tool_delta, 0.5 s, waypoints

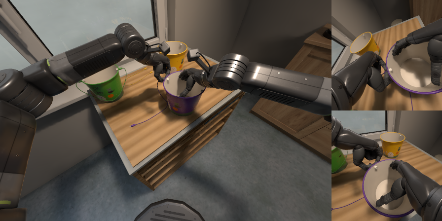R 44 339 383, -57 82 6, 10 0 99, 96, tips 14 -13 121, 20 122 113, 5 120 115, -12 122 111, -28 116 93. L -16 332 436, 14 99 -9, -49 0 -87, 0, tips 18 -36 106, 19 -53 108, 7 -45 62, -11 -44 55, -22 -42 51. Base. Head 9 34. Camera 460, -3 78 62, 100 4 0

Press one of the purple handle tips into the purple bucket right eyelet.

R498500504500500500500t500483492i501501499m499504498r499503498l499505495 L498499500500500500501t504477484i506522481m500500500r500500500l501500500 B500500500
